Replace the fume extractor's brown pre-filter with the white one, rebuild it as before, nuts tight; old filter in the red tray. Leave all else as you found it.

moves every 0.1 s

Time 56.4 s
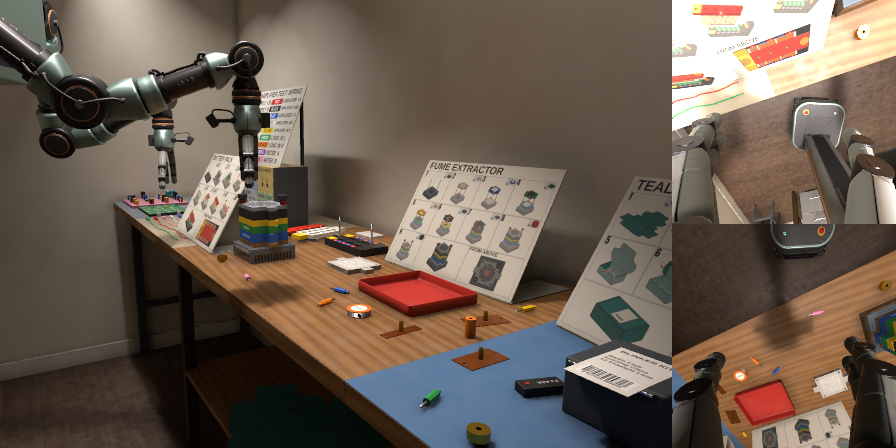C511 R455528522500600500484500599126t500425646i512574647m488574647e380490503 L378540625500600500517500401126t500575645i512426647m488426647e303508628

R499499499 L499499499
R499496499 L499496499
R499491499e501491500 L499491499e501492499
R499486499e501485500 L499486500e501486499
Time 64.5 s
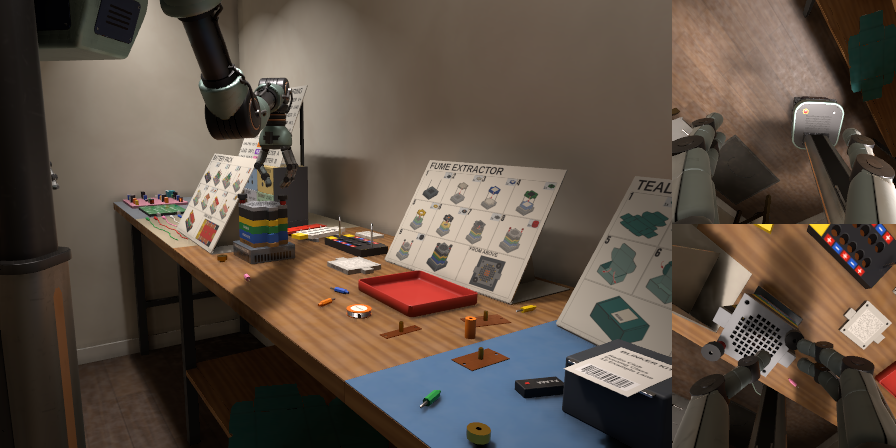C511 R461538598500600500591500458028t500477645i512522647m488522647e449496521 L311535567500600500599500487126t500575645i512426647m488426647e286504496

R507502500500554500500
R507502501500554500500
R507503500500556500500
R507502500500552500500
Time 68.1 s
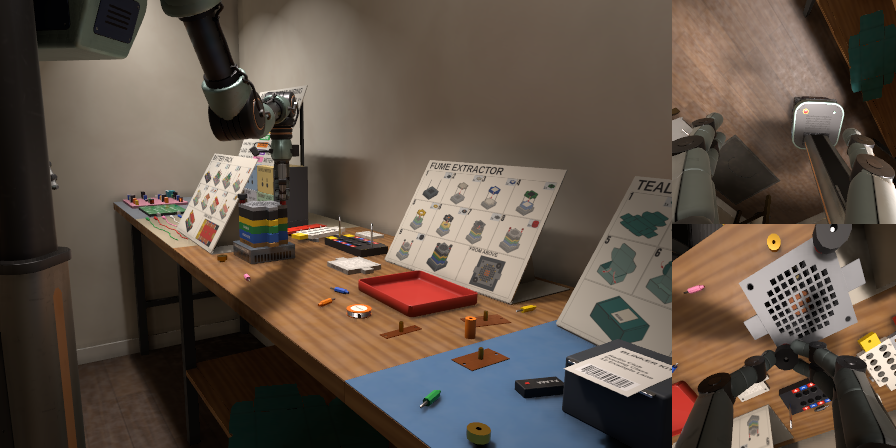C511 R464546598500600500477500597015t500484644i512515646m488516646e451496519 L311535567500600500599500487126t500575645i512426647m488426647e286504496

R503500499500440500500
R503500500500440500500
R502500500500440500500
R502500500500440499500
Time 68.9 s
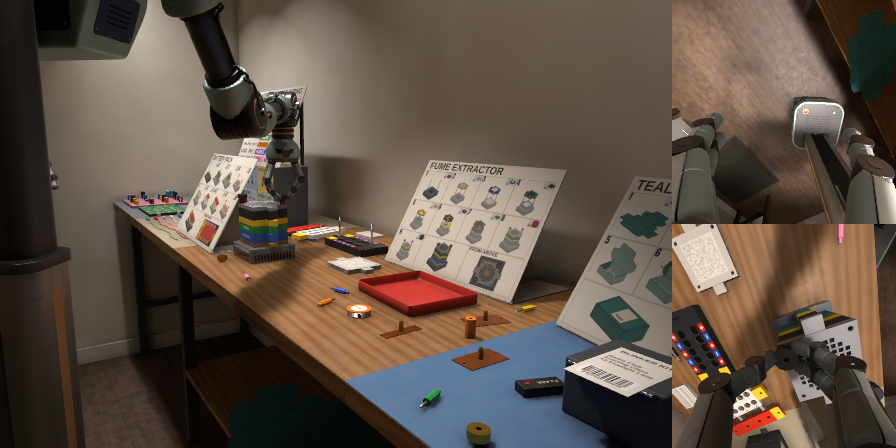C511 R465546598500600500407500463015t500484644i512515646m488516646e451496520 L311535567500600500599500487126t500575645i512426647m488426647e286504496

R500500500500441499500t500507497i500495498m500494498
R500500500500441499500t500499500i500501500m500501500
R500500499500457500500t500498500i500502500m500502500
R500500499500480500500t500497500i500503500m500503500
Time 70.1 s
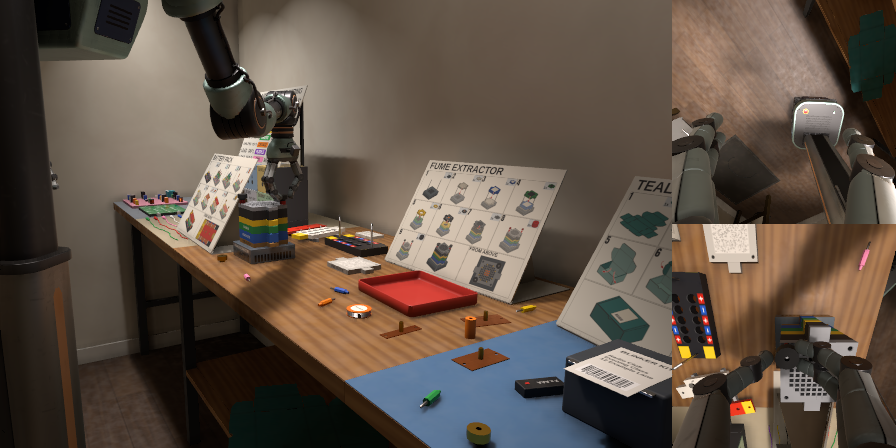C511 R465546599500600500412500452024t500479645i512520646m488521646e451496520 L311535567500600500599500487126t500575645i512426647m488426647e286504496

R500499498500559500500
R500499498500559500500t500499500
R500499498500560500500
R500499498500560500500
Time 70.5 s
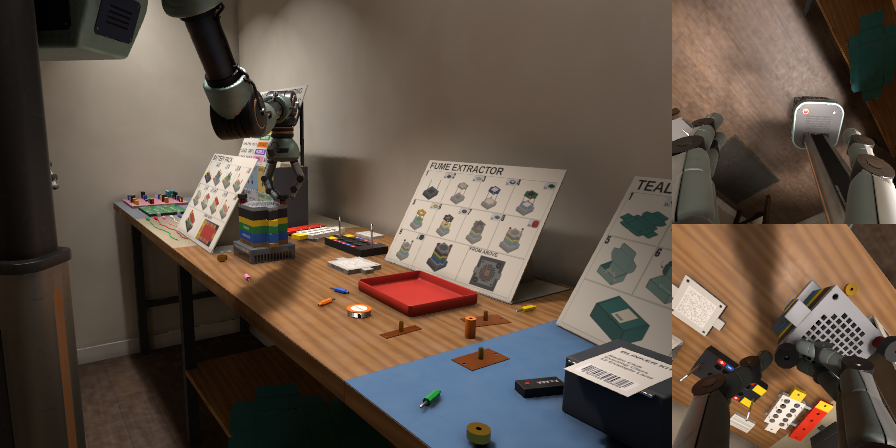C511 R465546598500600500406500535025t500479645i512521646m488521646e451496520 L311535567500600500599500487126t500575645i512426647m488426647e286504496

R500499498501559500500
R500499498501560500500
R499499498500560500500
R499499498500559500500t500499500
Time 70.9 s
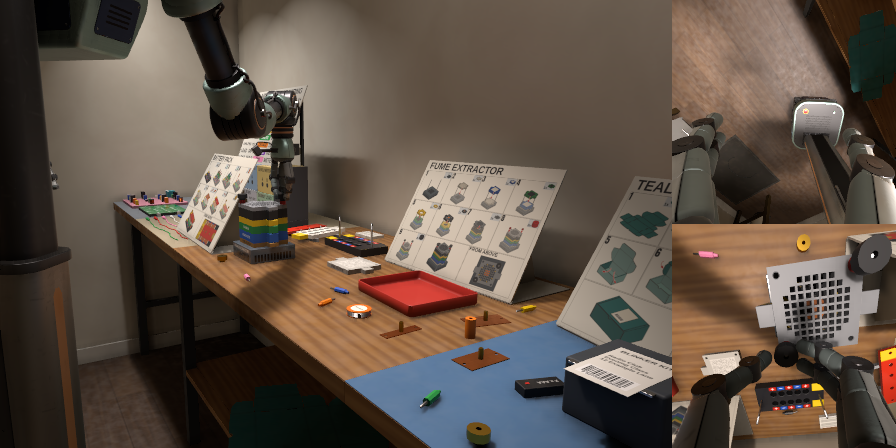C511 R465546598500600500464500593026t500478645i512521646m488521646e451496520 L311535567500600500599500487126t500575645i512426647m488426647e286504496

R499499498500560500500t500499500
R499499499500560500500t500499500
R499499499500560500500t500500501
R499499499501559500500
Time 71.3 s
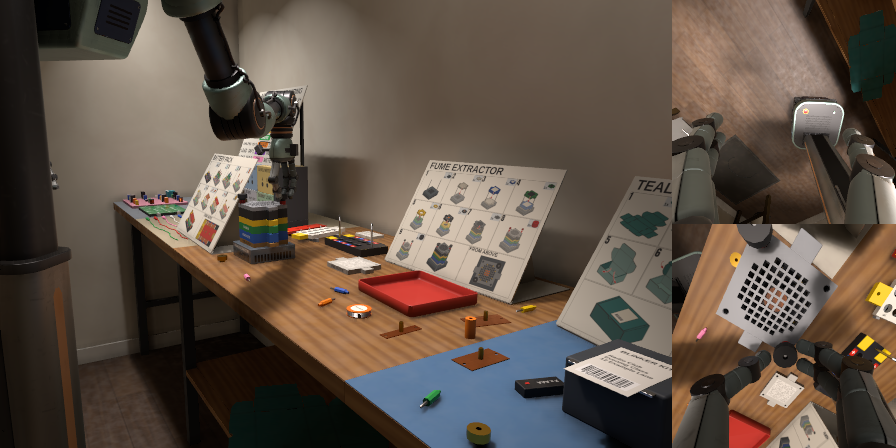C511 R464546598500600500548500588027t500477645i512521646m488521646e451496520 L311535567500600500599500487126t500575645i512426647m488426647e286504496

R499499499501560500500
R499499500500559500500
R500499500500560500500
R500499500500559500500
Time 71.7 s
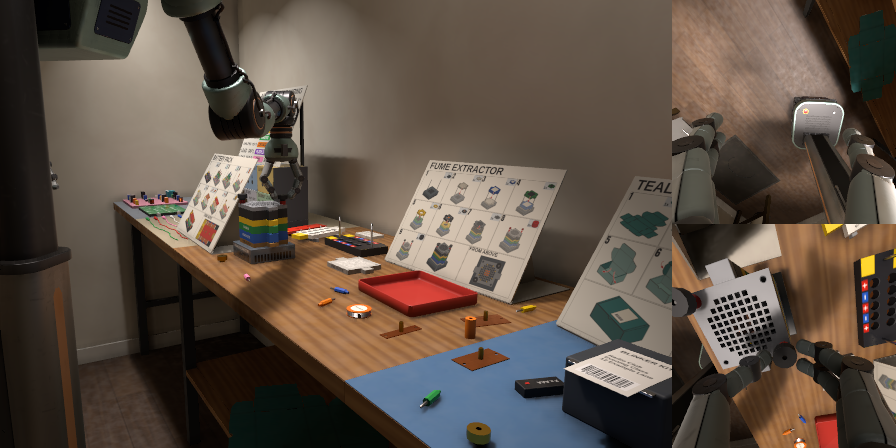C511 R464546598500600500598500522026t500478646i512521646m488521646e451496520 L311535567500600500599500487126t500575645i512426647m488426647e286504496

R500499500500560500500
R500499500500559500500
R500499500501559500500
R501499500501560500500
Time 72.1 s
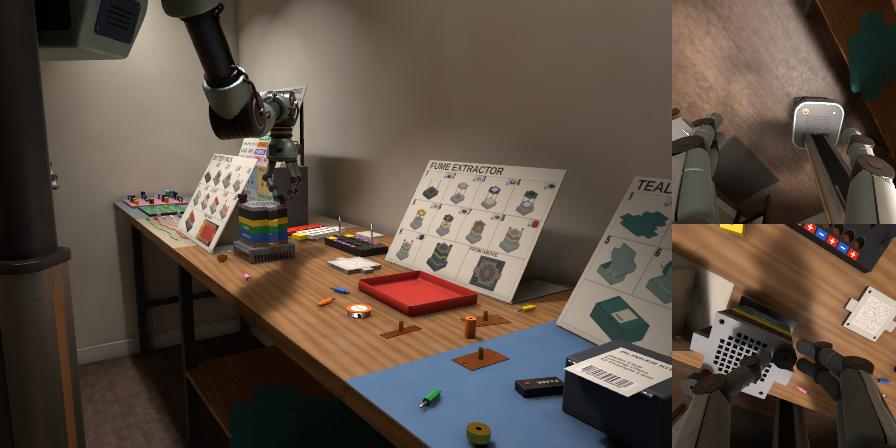C511 R464546599500600500587500450026t500478646i512521646m488521646e451496520 L311535567500600500599500487126t500575645i512426647m488426647e286504496

R501499499500560500500t500505500i500496500m500496500
R501499499500560500500
R501499499500538500500t500506500m500496501
R500499499500493500500t500501499i500496500m500496500
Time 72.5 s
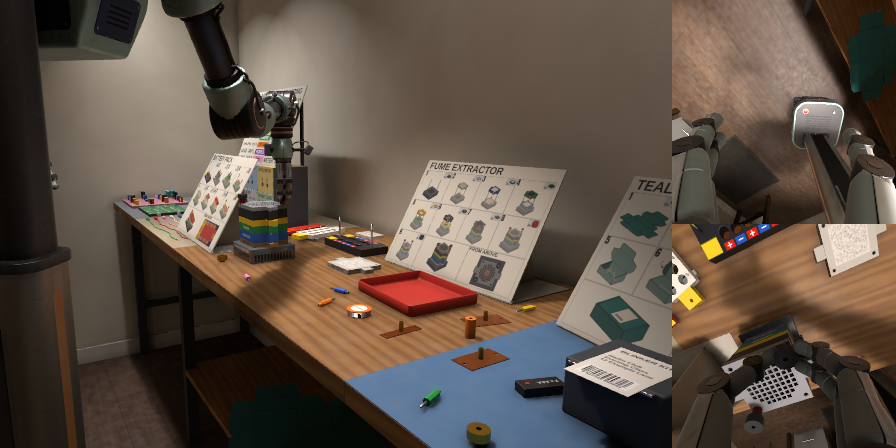C511 R464546599500600500518500402020t500481646i512518646m488518647e451496521 L311535567500600500599500487126t500575645i512426647m488426647e286504496

R500499498500457500500t500502499i500501500m500499500
R500499498500443500500t500506498i500497499m500497498
R500499498500440500500t500510497i500495498m500495498
R500499498500441500500t500509497
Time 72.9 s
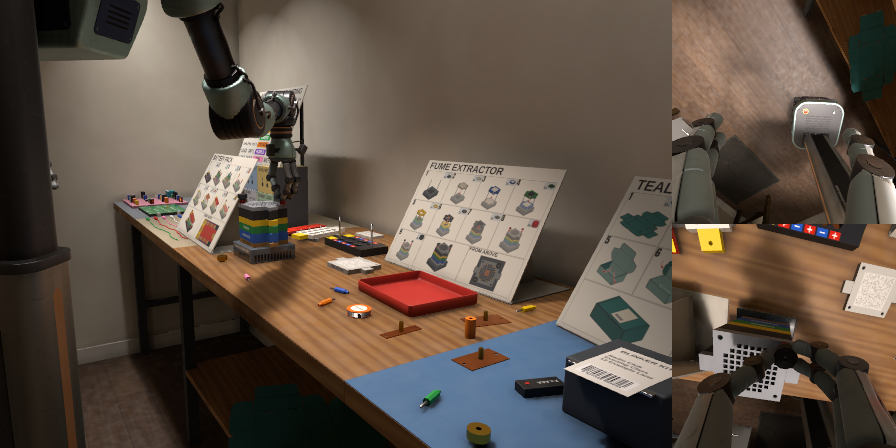C511 R464546599500600500578500437018t500482645i512517646m488517646e451496520 L311535567500600500599500487126t500575645i512426647m488426647e286504496

R500499498500440500500t500510496i500495498m500494498
R501499497500440500500t500511496i500494498m500493497
R501499497500441500500t500512495i500492498m500491497
R502498497500439500500t500513495
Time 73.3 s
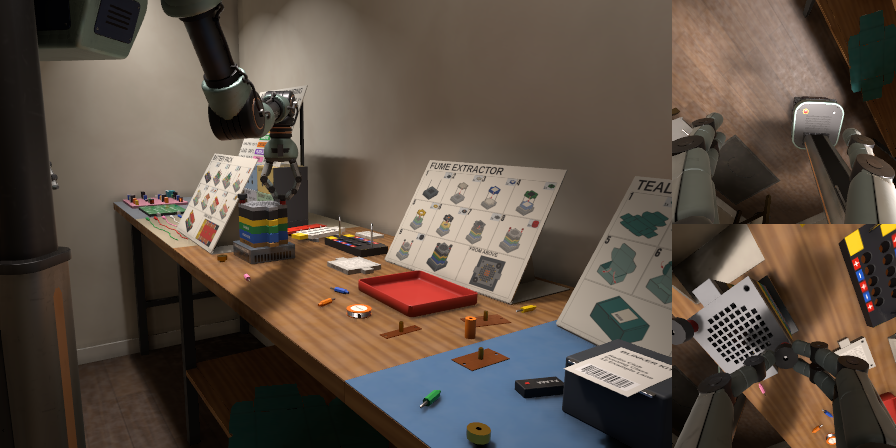C511 R464546598500600500598500518016t500483645i512517646m488517646e450496520 L311535567500600500599500487126t500575645i512426647m488426647e286504496

R502498498500441500500
R502499498500441500500i500492497
R502499498500440500500
R502498498500440500500
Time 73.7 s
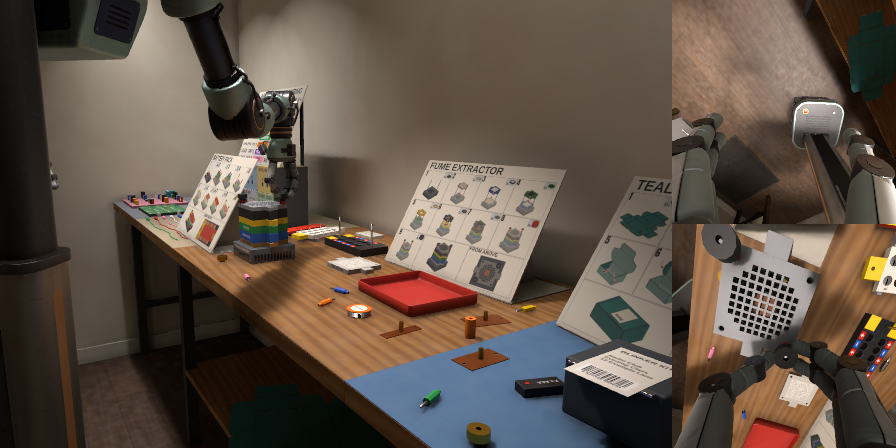C511 R464546598500600500551500586016t500483645i512516646m488516646e451496520 L311535567500600500599500487126t500575645i512426647m488426647e286504496

R503498498500440500500
R503499499500441500500
R502498499500440500500
R502498499500440500500
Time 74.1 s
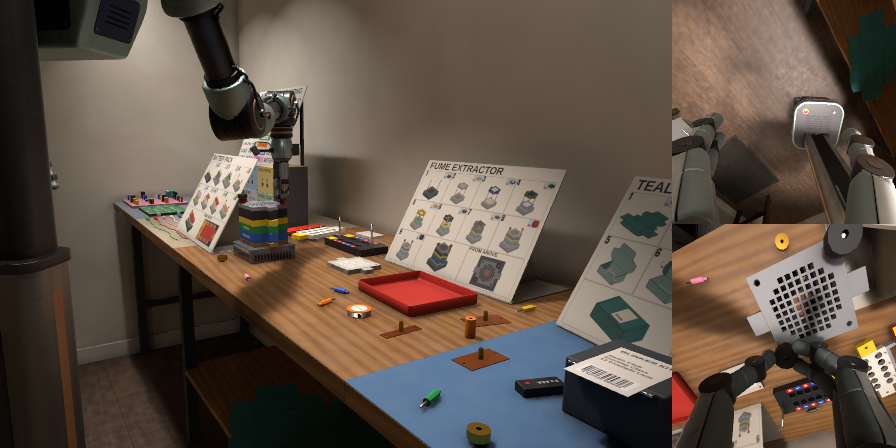C511 R464546598500600500468500595016t500483645i512517646m488517646e451496520 L311535567500600500599500487126t500575645i512426647m488426647e286504496

R502499500500441500500
R502498500500442500500
R502498500500441500500
R501498500500440500500
